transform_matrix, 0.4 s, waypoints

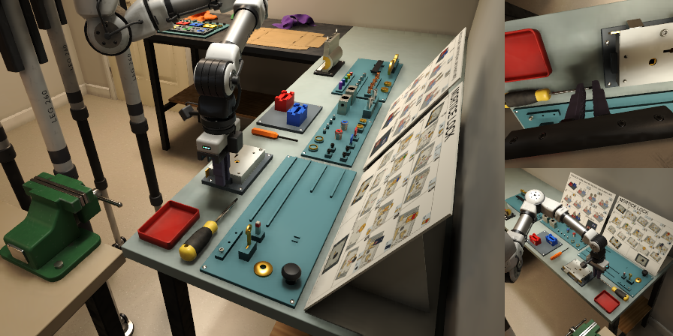R 621 -151 56, 0 0 -100, -7 100 0, 13. Camera 967 -723 529, -36 75 -56, 91 42 -2
matrix: -0.998 -0.067 -0.003 0.621 -0.067 0.998 0.003 -0.151 0.003 0.003 -1.000 0.056; gripper: 0.013

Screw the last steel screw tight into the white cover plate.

matrix: -0.687 -0.727 -0.006 0.646 -0.727 0.687 0.001 -0.199 0.003 0.004 -1.000 0.055
